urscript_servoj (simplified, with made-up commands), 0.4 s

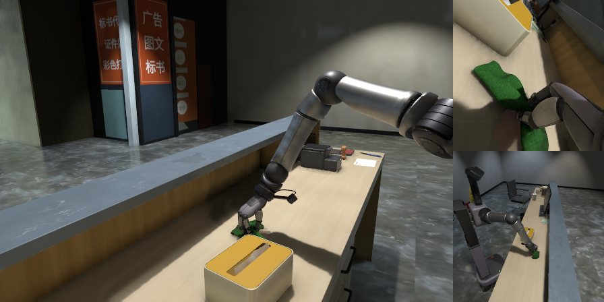R joints 134 58 -27 90 67 -26 -137, 390 -465 16, 0 0 -100, 98 21 0, 3, tips 15 27 105, 18 43 106, 1 42 105, -11 38 102. Torso joints 759. Camera 656 336 481, -23 -94 -24, -97 24 -1
servoj([2.3363, 1.0143, -0.4685, 1.5747, 1.1761, -0.4561, -2.3997])
rq_move(247)
set_thumb([0.015, 0.027, 0.105])
set_index([0.018, 0.043, 0.106])
set_middle([0.001, 0.042, 0.105])
set_ring([-0.011, 0.038, 0.102])
set_torso([0.759])

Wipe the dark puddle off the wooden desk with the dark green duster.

servoj([2.5274, 1.0757, -0.7687, 1.6364, 1.1750, -0.5693, -2.5268])
rq_move(255)
set_thumb([0.017, 0.061, 0.088])
set_index([0.015, 0.021, 0.095])
set_middle([0.004, 0.032, 0.100])
